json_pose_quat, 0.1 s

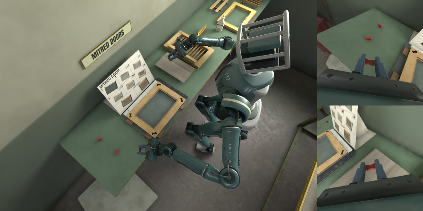R 513 -161 97, 59 54 -60, 68 -73 0, 27. L 419 540 83, 77 21 -61, 25 -97 -1, 27. Base. Camera 240 709 1131, 17 -41 -90, -92 -40 1
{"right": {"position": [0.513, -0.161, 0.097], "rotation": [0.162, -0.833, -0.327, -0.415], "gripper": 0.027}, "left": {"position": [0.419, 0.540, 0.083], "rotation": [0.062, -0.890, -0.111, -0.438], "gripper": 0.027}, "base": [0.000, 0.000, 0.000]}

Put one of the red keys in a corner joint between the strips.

{"right": {"gripper": 0.000}, "left": {"position": [0.389, 0.513, 0.102], "rotation": [0.021, -0.895, -0.038, -0.443], "gripper": 0.001}}
